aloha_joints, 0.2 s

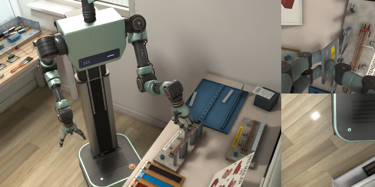R joints -49 1 107 0 -58 -90, 98 -241 670, 0 0 -100, -1 100 0, 126, tips 0 -75 146, 12 74 147, -12 74 147. L joints 31 -6 93 -17 -109 30, 599 247 1004, 26 18 -95, -78 -54 -31, 0, tips 0 4 143, 12 -12 148, -12 -11 148. Torso joints 782. Base. Camera 1501 -384 2139, -70 31 -64, 43 90 -4
[0.543, -0.097, 1.626, -0.289, -1.897, 0.519, 0.00, 0.000, 0.004, 0.143, 0.012, -0.012, 0.148, -0.012, -0.011, 0.148, -0.855, 0.011, 1.861, 0.006, -1.009, -1.575, 1.00, 0.000, -0.075, 0.146, 0.012, 0.074, 0.147, -0.012, 0.074, 0.147, 0.782, 0.000, 0.000, 0.000]

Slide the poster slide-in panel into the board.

[0.547, -0.096, 1.617, -0.288, -1.893, 0.521, 0.00, 0.000, 0.000, 0.140, 0.012, -0.008, 0.147, -0.012, -0.005, 0.146, -0.851, 0.010, 1.860, 0.005, -1.012, -1.575, 1.00, 0.000, -0.075, 0.146, 0.012, 0.074, 0.147, -0.012, 0.074, 0.147, 0.782, -0.013, 0.008, -0.083]
